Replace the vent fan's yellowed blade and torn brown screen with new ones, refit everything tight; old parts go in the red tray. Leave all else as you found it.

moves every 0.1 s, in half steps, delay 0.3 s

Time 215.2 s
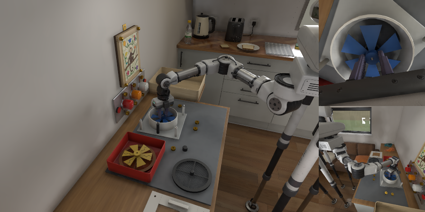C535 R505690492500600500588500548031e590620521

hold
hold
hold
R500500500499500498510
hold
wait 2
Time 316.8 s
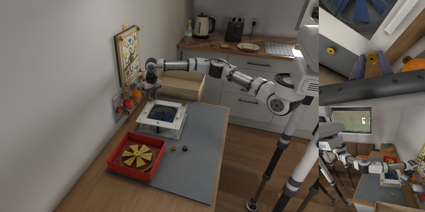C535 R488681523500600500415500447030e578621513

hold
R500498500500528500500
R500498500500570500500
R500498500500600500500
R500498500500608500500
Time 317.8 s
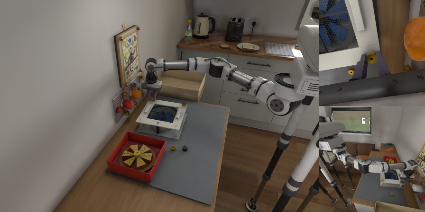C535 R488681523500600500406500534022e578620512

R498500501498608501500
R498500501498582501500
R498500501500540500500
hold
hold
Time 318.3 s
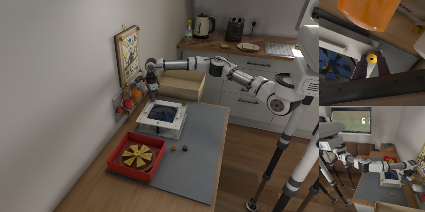C535 R488681523500600500474500597022e578618512

R500500500500500500500
hold
hold
hold
R500500500500500500510
R500500500500500500508
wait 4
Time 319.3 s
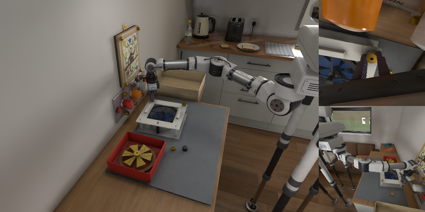C535 R488681523501600500484500599022e578618512

R500500500500494500500
R500500500500460500500
R498500501500420500500
R498500501500396500500
R500500500500392500500
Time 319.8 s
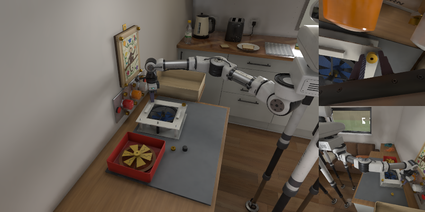C535 R488681523501600500483500598030e578618512

R500500500500390500500
R500500500500390500500
R500500500500390500500
R500500500503390500500
R500500500503390500500
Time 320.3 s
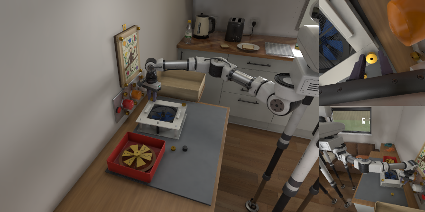C535 R488681523500600500414500552030e578619512

R500500500500396500500
R500500500500430500500
hold
hold
R500500500500500500500
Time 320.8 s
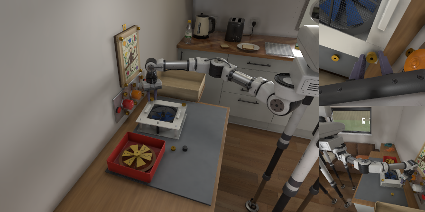C535 R488681523500600500409500458030e578620513

hold
hold
R500500500500500500470
hold
hold
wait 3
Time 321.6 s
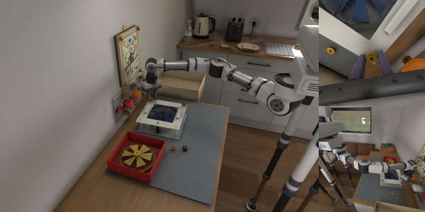C535 R488681523500600500415500447030e578620513

R500500500500506500500
R500500500500540500500
R500500500499580498500
R500500500497604500500
R500500500498608501500
R500500500500610500500
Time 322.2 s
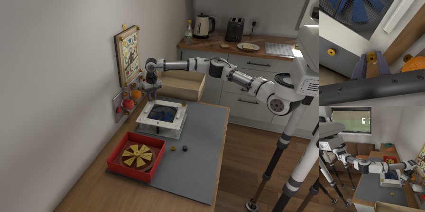C535 R488681523500600501410500456024e578620513

R500500500500610500500
R500500500498610501500
R500500500498610501500
R500500500500610500500
R498500501500604500500
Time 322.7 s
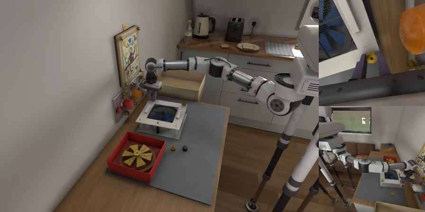C535 R488681523500600500412500548024e578619512

R498500501500570500500
R498500501500530500500
hold
hold
R500500500500500500500
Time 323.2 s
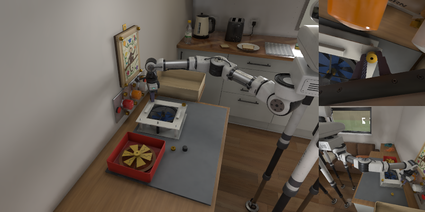C535 R488681523500600500481500598024e578618512

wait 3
R500500500500500500510
R500500500500500500506
hold
hold
R500500500500498500500
R500500500500466500500
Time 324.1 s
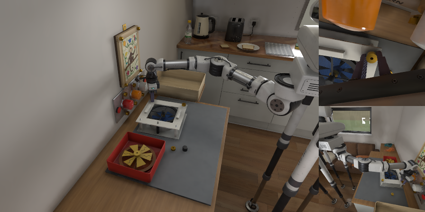C535 R488681523500600500485500599028e578618512

R498500501500426500500
R498500501500400500500
R500500500500392500500
R500500500500390500500
R500500500500390500500
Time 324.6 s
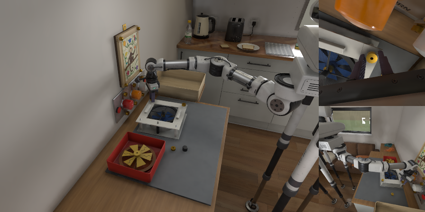C535 R488681523500600500461500592030e578618512

R500500500500390500500
R500500500500390500500
R500500500503390500500
R500500500503392500500
R500500500500422500500
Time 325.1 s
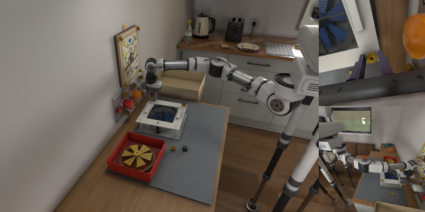C535 R488681523500600500402500519030e578619512

R500500500500464500500
hold
R500500500500500500500
hold
R500500500500500500470
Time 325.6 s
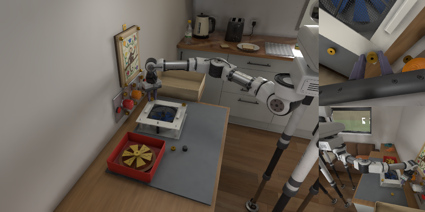C535 R488681523500600500415500447030e578620513

hold
hold
hold
R500500500500502500500
R500500500500532500500
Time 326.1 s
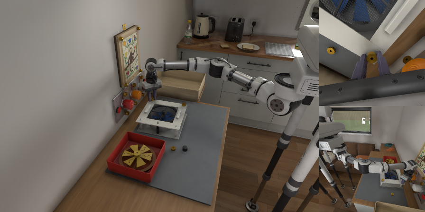C535 R488681523500600500415500447023e578620513

R500500500498574501500
R500500500498600501500
R500500500498608501500
R500500500498610501500
R500500500498610501500
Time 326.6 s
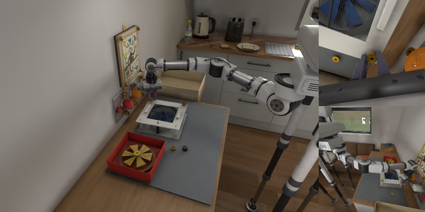C535 R488681523500600500402500478022e578620513

R500500500498610501500
R500502500498610501500
R498502501498610501500
R498502501498608501500
R498502501498578501500
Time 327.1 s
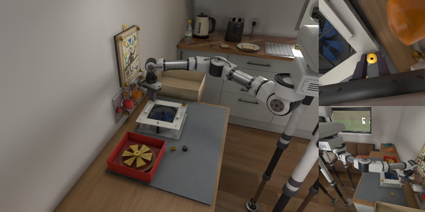C535 R488681523500600500428500569022e578618512

R498502501498536501500
hold
hold
R500500500500500500500
hold
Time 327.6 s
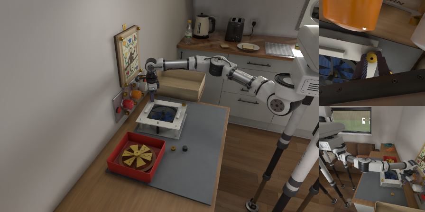C535 R488681523500600500484500599022e578617512

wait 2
R500500500500498500510
R500500500500500500508
R500500500500500500500
hold
R500500500500492500500
R498502501500456500500
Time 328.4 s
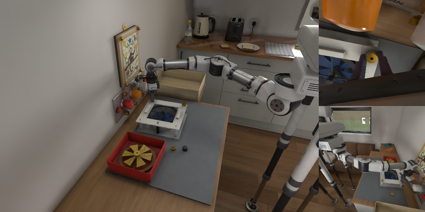C535 R488681523500600500484500599032e578617512

R498502501500416500500
R500500500500396500500
R500498500500392500500
R500500500501390502500
R500500500501390502500
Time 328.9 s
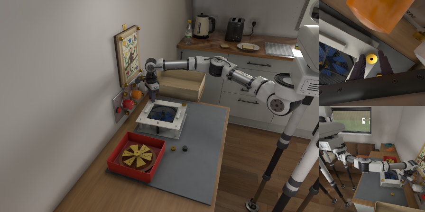C535 R488682523500600500447500585030e578618512

R500500500500390500500
R499500498500390500500
R499500498502390499500
R500500500502398499500
R500500500500434500500
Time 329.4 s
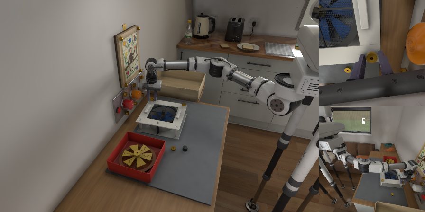C535 R488681523500600500400500503030e578619512

hold
R501500502500496500500
R500500500
hold
R500500500500500500470
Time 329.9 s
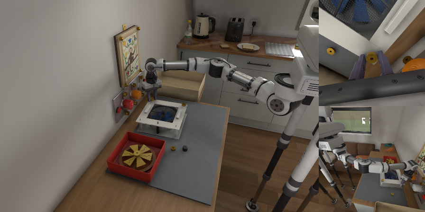C535 R488681523500600500415500447030e578620512

hold
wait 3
R500500500
R500500500500508500500
R500500500500544500500
R500500500500584500500
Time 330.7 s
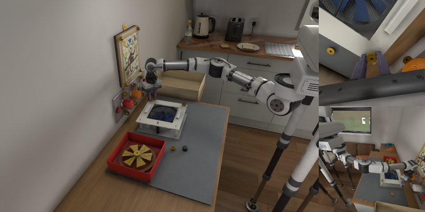C535 R488681523500600500415500447024e578620512

R500500500500604500500
R500500500500608500500
R500500500500610500500
R499500498500610500500
R499500498500610500500
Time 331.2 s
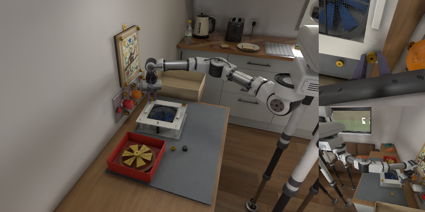C535 R488681523500600500400500493024e578619512

R499500498500610500500
R498500501498610501500
R498500501498602501500
R498500501500566500500
R497500500500526500500
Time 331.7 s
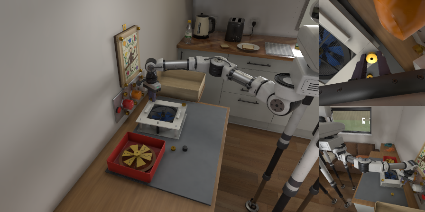C535 R488681523500600500439500579024e578618512

hold
hold
R500500500500500500500
hold
hold
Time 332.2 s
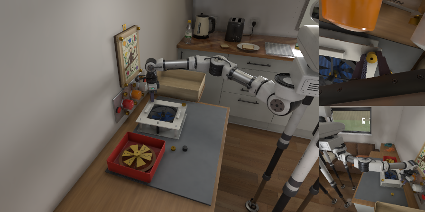C535 R488681523500600500484500599024e578617512

hold
R500500500500500500510
R500500500500500500506
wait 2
R500500500500496500500
R500500500500464500500
R498500501500422500500
R498500501500398500500
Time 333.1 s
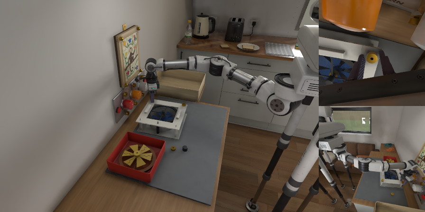C535 R488681523500600500484500599034e578617512

R500502500500392500500
R500500500501390502500
R500500500501390502500
R500500500500390500500
R500500500502390499500
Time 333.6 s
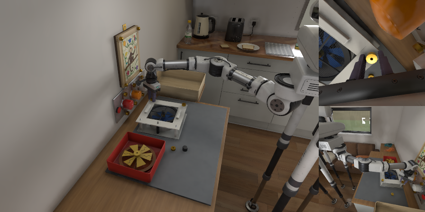C535 R488681523500600500428500569030e578618512

R499500498502390499500
R500500500500394500500
R500500500500426500500
R501500502500468500500
R500500500
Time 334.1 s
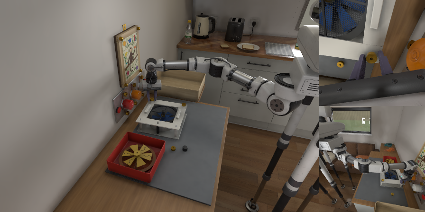C535 R488681523500600500403500478030e578619512

R500500500500500500500
R500500500500500500470
R500500500
hold
hold
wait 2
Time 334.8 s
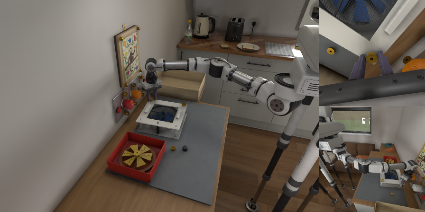C535 R488681523500600500415500447030e578620512

R500500500500504500500
R500500500500536500500
R500500500500576500500
R500500500500602500500
R500500500500608500500
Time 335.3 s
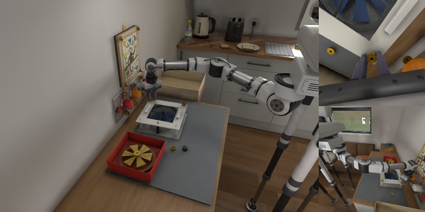C535 R488681523500600500415500448022e578620512

R499500498500610500500
R499500498500610500500
R499500498498610501500
R500500500498610501500
R500500500498610501500
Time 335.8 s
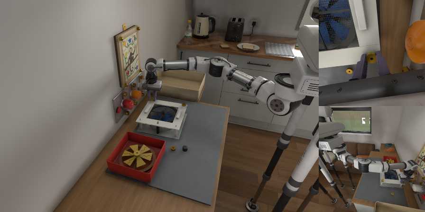C535 R488681523500600500404500528022e578619512

R499500498500606500500
R499500498500574500500
R497500500500532500500
hold
hold
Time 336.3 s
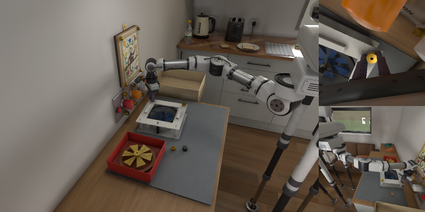C535 R488681523500600500470500595022e578617512

R500500500500500500500
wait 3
R500500500500498500510
R500500500500500500508
R500500500500500500500
hold
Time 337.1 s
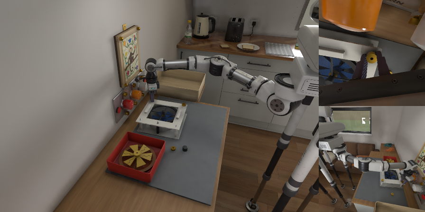C535 R488681523501600500484500599022e578617512

R500500500500490500500
R500500500500452500500
R498500501500414500500
R498502501500394500500
R500502500500390500500
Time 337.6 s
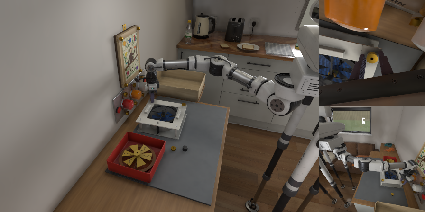C535 R488681523500600500478500598030e578617512

R500500500500390500500
R500498500500390500500
R500500500500390500500
R500500500501390502500
R500500500501392502500
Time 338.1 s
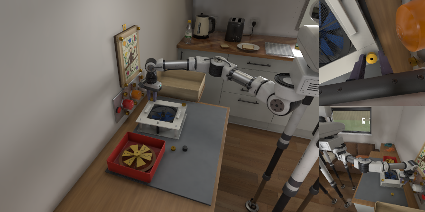C535 R488681523500600500408500539030e578618512

R500500500500402500500
R500500500502438499500
hold
R500500500500496500500
hold
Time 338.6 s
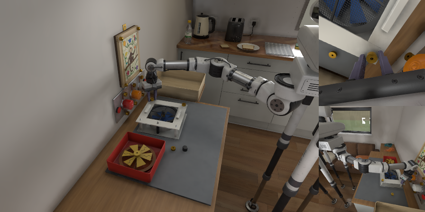C535 R488681523500600500413500451030e578620512

hold
R500500500500500500470
hold
hold
hold
R500500500500510500500
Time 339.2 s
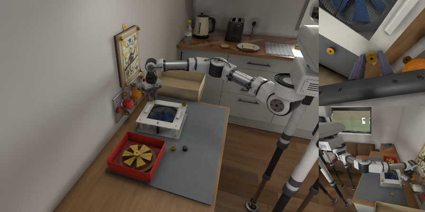C535 R488681523500600500415500447030e578620512

R499500498500548500500
R499500498500588500500
R499500498500606500500
R499502498500608500500
R499502498498610501500
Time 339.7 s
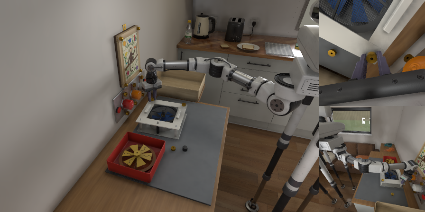C535 R488681523500600500409500459024e578619512

R499502498498610501500
R499502498498610501500
R499502498498610501500
R499502498500610500500
R499502498500600500500
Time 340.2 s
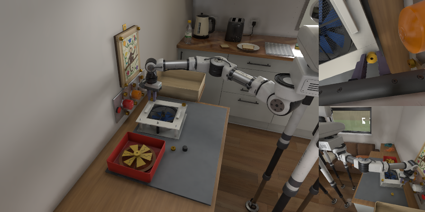C535 R488681523500600500414500552024e578618512

R499502498498562501500
hold
hold
R497502500500500500510
R497502500500500500506
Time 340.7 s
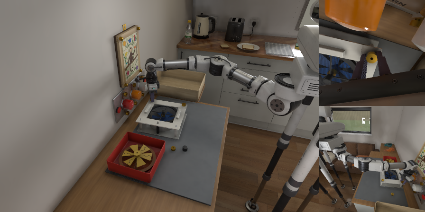C535 R488681523500600500483500598024e578617512

hold
hold
hold
R501498502500472500500
R501500502500430500500
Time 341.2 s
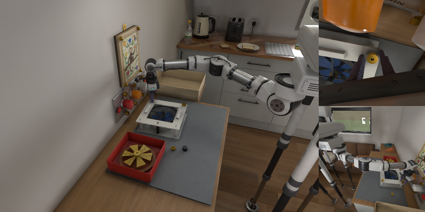C535 R488682523501600500484500599034e577617511

R501500502500400500500
R500500500500392500500
R500500500500390500500
R500500500500390500500
R500500500500390500500
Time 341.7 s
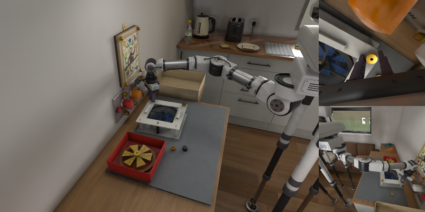C535 R488682523500600500446500584030e578617512

R500500500501390502500
R500500500501390502500
R500500500502392499500
R499500498502418499500
R499500498500460500500
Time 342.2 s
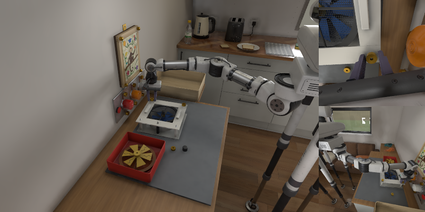C535 R488682523500600500400500501030e578619512

hold
hold
R500500500500500500470
hold
hold
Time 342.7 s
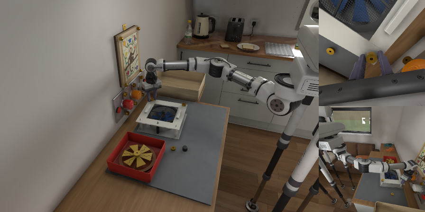C535 R488682523500600500415500447030e578620512

hold
hold
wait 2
R500500500500528500500
R500500500500570500500
R500502500498598501500
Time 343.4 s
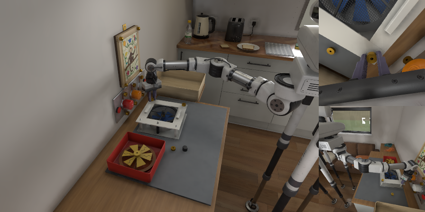C535 R488682523500600500415500447022e578620512

R500502500498608501500
R500502500498610501500
R500502500498610501500
R499502498498608501500
R499502498498608501500
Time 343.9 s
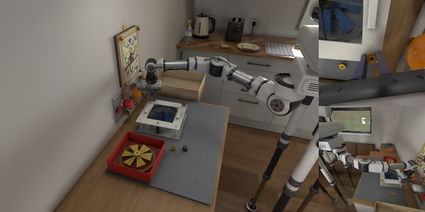C535 R488682523500600500400500505022e578619512

R500502500500606500500
R500502500500602500500
R500502500500576500500
R500502500500538500500
hold
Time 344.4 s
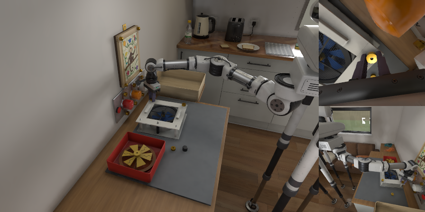C535 R488682523500600500448500585022e578617512

hold
R500502500500502500518
hold
hold
hold
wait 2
